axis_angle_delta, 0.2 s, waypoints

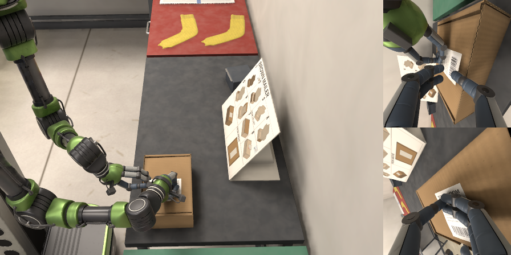R 592 -134 92, 30 59 -75, -32 -67 -67, 0, tips 0 -10 144, 12 -3 142, -12 -3 142. L 495 -128 112, 89 0 -45, -45 0 -89, 13, tips 0 16 146, 12 -14 147, -12 -14 146. Base. Camera 634 -901 1151, 2 70 -71, 100 -4 -1

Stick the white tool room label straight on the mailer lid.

right position: 0.1 0.1 -1.1; rotation: 0.92 0.38 0.11 0.6; gripper: 0.0; thumb: 0.0 0.1 0.0; index: 0.0 1.1 0.4; middle: 0.0 1.1 0.4
left position: -2.6 2.5 1.7; rotation: 0.02 0.66 -0.75 0.7; gripper: 1.3; thumb: 0.0 0.0 -0.1; index: 0.0 0.0 0.0; middle: 0.0 0.0 0.0
